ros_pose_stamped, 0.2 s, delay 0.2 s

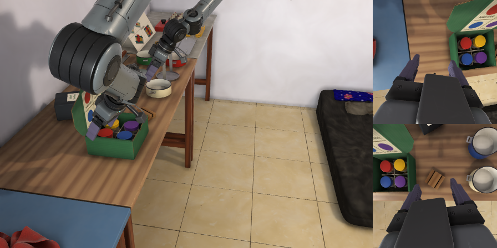R 291 -212 201, 51 11 -85, 21 -98 0, 76. L 293 213 200, 52 -11 -85, -21 -98 0, 76. Base. Camera -189 1016 775, 22 -82 -53, -97 -26 0
right_pose: {position: {x: 0.2915, y: -0.2116, z: 0.2006}, orientation: {x: -0.957, y: -0.102, z: -0.271, w: 0.028}}
right_gripper: {position: 0.0760}
left_pose: {position: {x: 0.2927, y: 0.2132, z: 0.2000}, orientation: {x: 0.957, y: -0.099, z: 0.273, w: 0.029}}
left_gripper: {position: 0.0757}
base: {forward: 0.0000, left: 0.0000, turn_left: 0.000}

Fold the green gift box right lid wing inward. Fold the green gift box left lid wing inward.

right_pose: {position: {x: 0.2908, y: -0.2115, z: 0.2006}, orientation: {x: -0.957, y: -0.102, z: -0.271, w: 0.028}}
left_pose: {position: {x: 0.2923, y: 0.2134, z: 0.1999}, orientation: {x: 0.957, y: -0.099, z: 0.273, w: 0.029}}
base: {forward: 0.0146, left: -0.0116, turn_left: 0.114}
